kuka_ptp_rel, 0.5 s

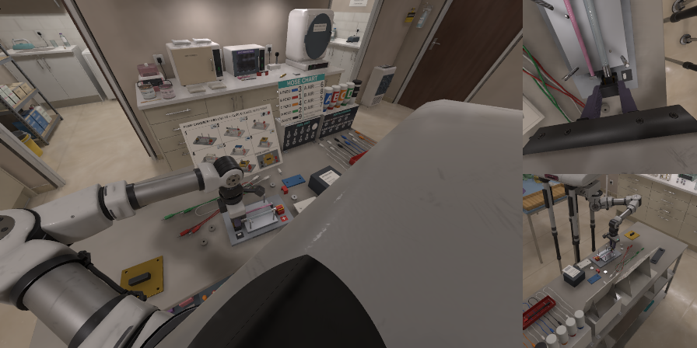R joints -29 99 92 132 85 82 8, 528 -215 72, 1 0 -100, -94 35 -1, 29. Torso joints 656. Base. Camera 230 -56 601, 53 -49 -69, -68 -73 0

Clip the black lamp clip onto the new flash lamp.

PTP_REL {A1 0.24, A2 -0.76, A3 1.82, A4 0.09, A5 1.78, A6 -0.83, A7 -0.80}
GRIP(18.8)
